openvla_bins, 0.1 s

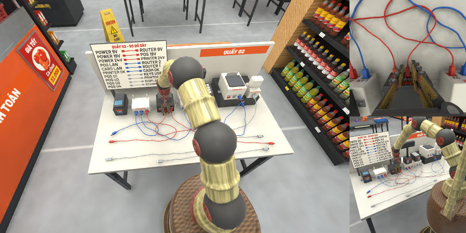R -65 -37 1112, 0 58 82, -99 9 -7, 22. Base. Camera 1734, 0 -58 -82

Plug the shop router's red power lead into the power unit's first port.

126 131 117 129 126 125 96 128 128 128
